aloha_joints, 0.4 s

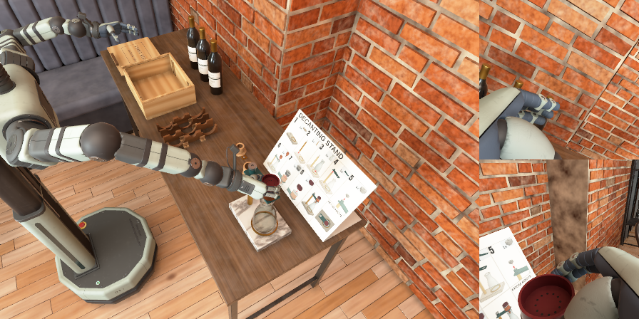R joints 131 41 -4 75 5 15 42, 655 -558 298, 78 18 -60, 26 -97 4, 50, tips 13 6 105, 20 69 106, 5 69 105, -8 36 47. L joints 141 103 52 130 23 5 -6, 485 270 421, 44 -88 -18, -90 -44 -2, 81, tips 13 10 103, 18 -89 104, 3 -89 105, -11 -90 102. Torso joints 823. Base. Camera 296 -996 1112, 31 54 -78, 87 -49 1
[2.460, 1.791, 0.900, 2.270, 0.399, 0.086, -0.113, 1.00, 0.013, 0.010, 0.103, 0.018, -0.089, 0.104, 0.003, -0.089, 0.105, -0.011, -0.090, 0.102, 2.284, 0.721, -0.069, 1.301, 0.083, 0.263, 0.734, 0.63, 0.013, 0.006, 0.105, 0.020, 0.069, 0.106, 0.005, 0.069, 0.105, -0.008, 0.036, 0.047, 0.823, 0.000, 0.000, 0.000]

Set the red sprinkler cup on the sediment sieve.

[2.460, 1.789, 0.898, 2.269, 0.397, 0.086, -0.113, 1.00, 0.013, 0.010, 0.103, 0.018, -0.089, 0.104, 0.003, -0.089, 0.105, -0.011, -0.090, 0.102, 2.272, 0.721, -0.064, 1.295, 0.079, 0.266, 0.736, 0.65, 0.014, 0.005, 0.104, 0.020, 0.071, 0.106, 0.005, 0.070, 0.105, -0.008, 0.036, 0.047, 0.823, 0.000, 0.000, 0.000]
